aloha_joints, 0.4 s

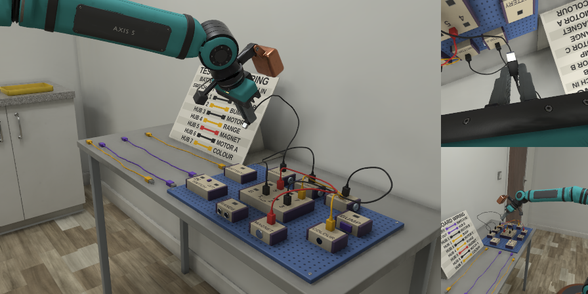R joints 44 3 101 25 45 -25, 634 -469 967, 59 -16 -79, 47 86 17, 14. Camera -285 -760 1199, 88 35 -31, 37 -93 0
[0.775, 0.046, 1.762, 0.428, 0.789, -0.434, 0.12]

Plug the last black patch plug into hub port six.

[0.923, 0.032, 1.956, 0.928, 0.460, -1.103, 0.00]
